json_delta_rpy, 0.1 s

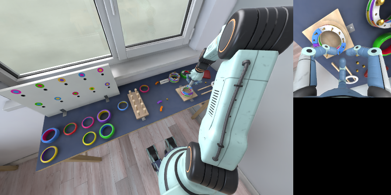R 380 -326 67, 5 -1 -100, 54 -84 4, 23, tips 0 -21 132, 16 10 131, -16 10 131. Base. Camera 43 182 640, 51 -22 -83, -39 -92 0

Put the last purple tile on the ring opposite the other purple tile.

{"arm": {"position": {"x": -1.3, "y": 17.9, "z": 5.5}, "rotation": {"roll": -0.2, "pitch": 0.2, "yaw": 4.2}, "grip": 0.18, "index": {"index_x": 1.3, "index_y": 0.0, "index_z": 0.4}}}
